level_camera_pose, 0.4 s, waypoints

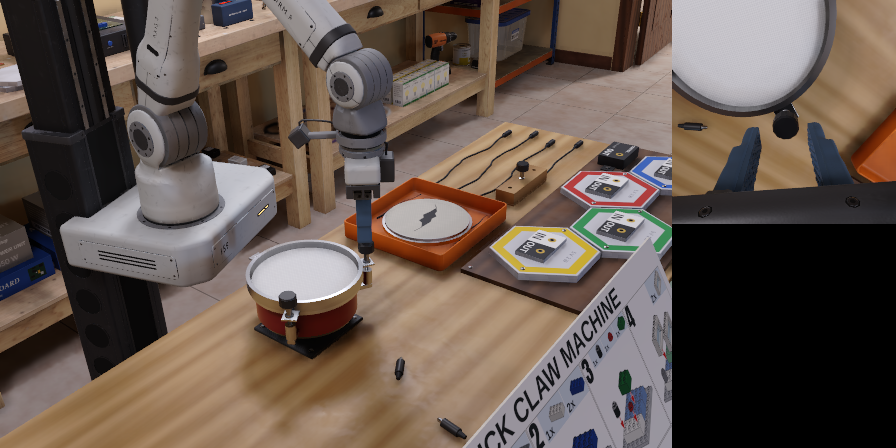R 14 522 941, 0 100 0, 2 0 100, 38. Base. Camera 673, -3 48 88, 100 5 0
R504631485500600500502500600038 B500500500

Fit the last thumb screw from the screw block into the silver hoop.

R523631509500600500453500588038
